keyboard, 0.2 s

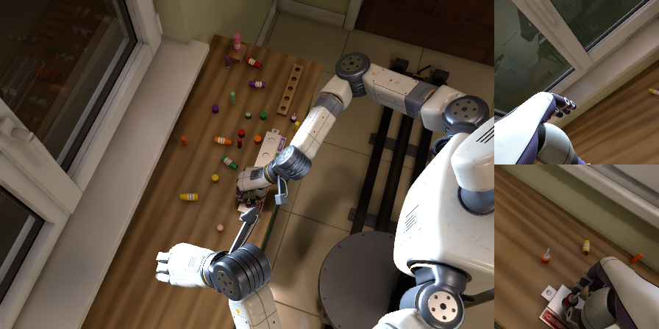R 12 1339 476, -5 98 -20, -99 -2 16, 7, tips 15 31 124, 16 61 125, 7 44 65, -10 41 57, -21 41 52. L -97 972 204, 0 100 0, 94 0 -33, 96, tips 15 12 123, 21 -106 124, 4 -106 125, -13 -107 122, -28 -104 102. Base. Camera 2144, 1 92 40, 100 -1 0

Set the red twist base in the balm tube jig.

R> a1 x7 middle 0 1 -1
